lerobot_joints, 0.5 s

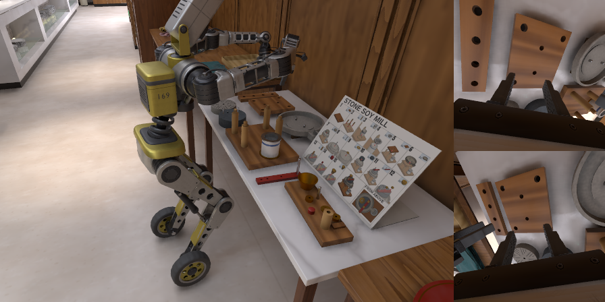R joints 99 4 -94 51 -70 77 56, 567 43 203, 6 34 -94, -16 -92 -34, 50. L joints 97 26 -102 45 -60 86 7, 593 190 160, -6 -33 -94, -16 -93 34, 50. Torso joints 316. Base. Camera -350 -1104 697, 40 74 -54, 88 -47 1
{"right_j1.pos": 99.5, "right_j2.pos": 4.1, "right_j3.pos": -93.8, "right_j4.pos": 51.2, "right_j5.pos": -69.7, "right_j6.pos": 76.7, "right_j7.pos": 56.2, "right_grip.pos": 45, "left_j1.pos": 97.2, "left_j2.pos": 25.5, "left_j3.pos": -101.9, "left_j4.pos": 44.8, "left_j5.pos": -59.6, "left_j6.pos": 85.5, "left_j7.pos": 7.4, "left_grip.pos": 46, "t1.pos": 316.2, "forward.pos": 0.0, "left.pos": 0.0, "turn_left.pos": 0.0}

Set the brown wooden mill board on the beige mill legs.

{"right_j1.pos": 92.7, "right_j2.pos": 3.9, "right_j3.pos": -96.2, "right_j4.pos": 51.3, "right_j5.pos": -72.7, "right_j6.pos": 70.3, "right_j7.pos": 54.9, "right_grip.pos": 45, "left_j1.pos": 92.5, "left_j2.pos": 24.5, "left_j3.pos": -102.0, "left_j4.pos": 42.7, "left_j5.pos": -60.5, "left_j6.pos": 81.9, "left_j7.pos": 5.0, "left_grip.pos": 46, "t1.pos": 316.1, "forward.pos": 0.0, "left.pos": 0.0, "turn_left.pos": 0.0}
